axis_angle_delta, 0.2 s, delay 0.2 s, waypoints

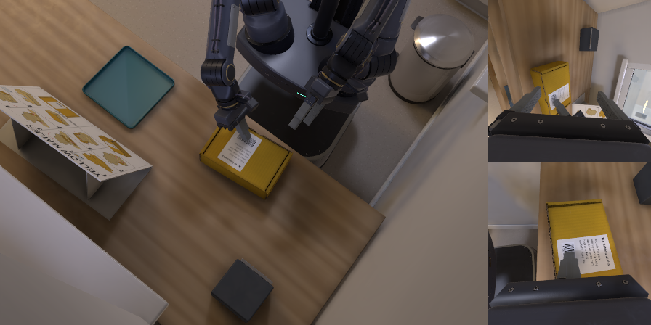R 485 16 82, 17 52 -83, 99 -8 15, 0. L 419 137 203, 79 -10 -61, 60 -14 79, 110. Base. Camera 1006 247 1513, -30 -13 -95, -53 85 5

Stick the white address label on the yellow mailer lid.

right position: -0.3 -1.4 4.0; rotation: -0.17 0.25 -0.95 5.7; gripper: 4.0
left position: 0.0 -0.1 0.0
base: 0.0 0.0 0.0
